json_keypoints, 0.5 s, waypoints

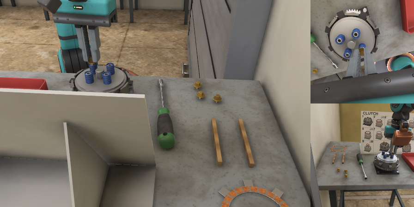R 540 166 118, 0 0 -100, -22 -98 0, 9. Camera 1064 285 391, -79 2 -61, 3 100 0
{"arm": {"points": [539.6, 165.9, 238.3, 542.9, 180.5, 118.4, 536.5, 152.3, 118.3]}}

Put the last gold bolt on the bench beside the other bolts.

{"arm": {"points": [539.2, 166.3, 241.3, 538.3, 176.0, 121.3, 541.2, 156.2, 121.3]}}
